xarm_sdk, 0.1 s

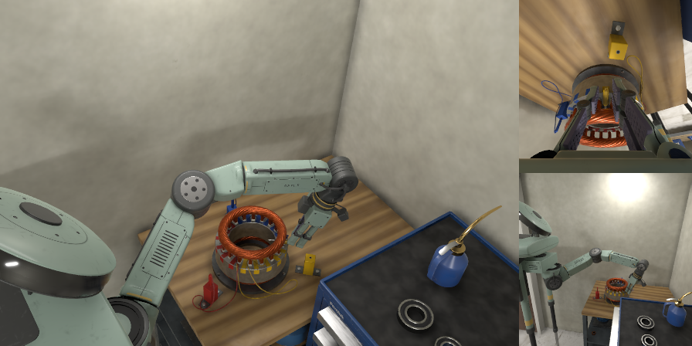R 777 110 922, -27 21 -94, -62 -79 0, 22. Base. Camera 107 -551 1989, 46 58 -67, 81 -59 5
arm.set_servo_cartesian([777.1, 110.3, 921.6, 179.9, 20.0, -38.1])
arm.set_gripper_position(156)
base.move(0.0, 0.0, 0.0)

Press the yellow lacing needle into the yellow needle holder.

arm.set_servo_cartesian([774.8, 111.3, 912.6, 179.9, 20.0, -38.6])
